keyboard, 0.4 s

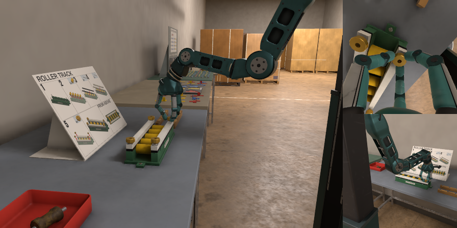R -2 271 1080, 0 100 0, 97 0 -24, 22, tips 0 -20 152, 16 9 151, -17 10 152. Base. Camera 349, 0 23 97, 100 0 0

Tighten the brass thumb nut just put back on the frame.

> q3 x1 thumb 0 -11 4 index 11 7 5 middle -13 8 7
